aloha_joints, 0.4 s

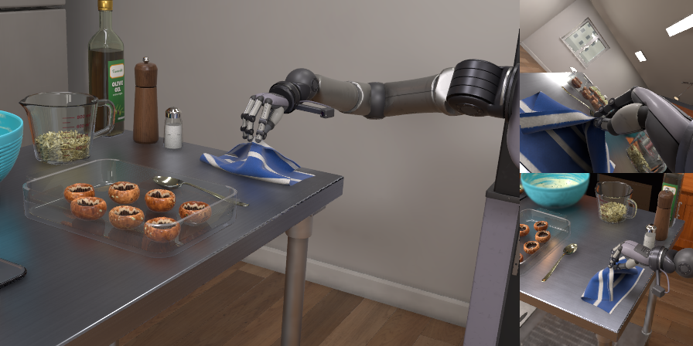R joints 124 122 69 114 -93 -28 -10, 438 -467 998, 64 -2 -77, 77 -2 64, 0, tips 12 31 105, 20 41 105, 3 40 105, -11 38 102. Torso joints 711. Camera 1538 162 1328, -83 -47 -30, -50 86 5
[2.163, 2.132, 1.204, 1.985, -1.620, -0.487, -0.176, 0.00, 0.012, 0.031, 0.105, 0.020, 0.041, 0.105, 0.003, 0.040, 0.105, -0.011, 0.038, 0.102, 0.711]

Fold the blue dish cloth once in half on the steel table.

[2.135, 2.213, 1.179, 2.023, -1.591, -0.482, -0.250, 0.00, 0.014, 0.045, 0.100, 0.017, 0.032, 0.101, 0.003, 0.037, 0.103, -0.010, 0.039, 0.102, 0.711]
